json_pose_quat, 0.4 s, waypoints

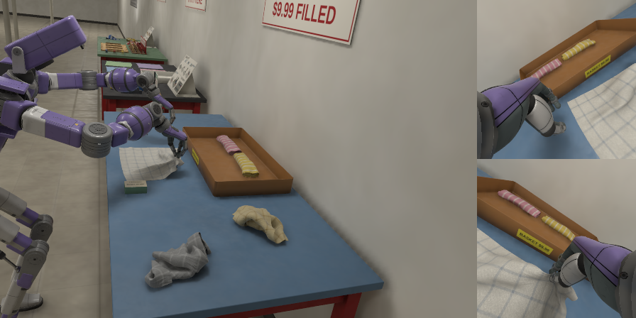R 683 -90 85, 9 5 -100, 100 -4 8, 0, tips 15 39 124, 22 50 126, 4 49 124, -12 47 121. L 668 213 122, -7 -13 -99, -99 14 5, 31, tips 15 -24 124, 21 -69 125, 4 -70 125, -13 -70 122. Base. Camera 371 -1569 694, 35 86 -37, 94 -32 12
{"right": {"position": [0.683, -0.090, 0.085], "rotation": [0.013, 0.718, 0.694, 0.046], "gripper": 0.000, "thumb": [0.015, 0.039, 0.124], "index": [0.022, 0.050, 0.126], "middle": [0.004, 0.049, 0.124], "ring": [-0.012, 0.047, 0.121]}, "left": {"position": [0.668, 0.213, 0.122], "rotation": [0.071, 0.657, -0.750, 0.025], "gripper": 0.031, "thumb": [0.015, -0.024, 0.124], "index": [0.021, -0.069, 0.125], "middle": [0.004, -0.070, 0.125], "ring": [-0.013, -0.070, 0.122]}, "base": [0.000, 0.000, 0.000]}

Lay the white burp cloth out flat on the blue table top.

{"right": {"position": [0.688, -0.092, 0.082], "rotation": [0.040, 0.716, 0.693, 0.073], "thumb": [0.019, 0.074, 0.106], "index": [0.018, 0.028, 0.114], "middle": [0.005, 0.042, 0.120], "ring": [-0.012, 0.047, 0.122]}, "left": {"middle": [0.004, -0.069, 0.125]}}
